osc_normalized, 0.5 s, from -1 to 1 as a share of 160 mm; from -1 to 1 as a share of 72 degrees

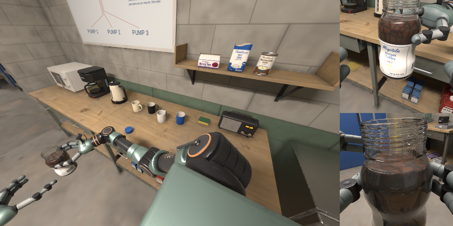R 707 -87 196, 44 89 -9, 90 -44 0, 72, tips 0 -44 145, 12 44 147, -12 45 147. L 672 12 190, 40 -89 -19, -91 -41 0, 116, tips 0 67 145, 12 -65 147, -12 -65 147. Camera 98 -76 699, 38 -70 -60, -88 -48 0

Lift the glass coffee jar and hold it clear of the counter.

[0.000, 0.011, -0.001, 0.000, 0.000, 0.000, 0.10, 0.000, 0.000, 0.000, 0.000, 0.000, 0.000, 0.000, 0.000, 0.000, 0.003, -0.016, -0.010, 0.000, 0.000, 0.000, -0.74, 0.000, -0.038, 0.000, 0.000, 0.027, 0.001, 0.000, 0.027, 0.001]
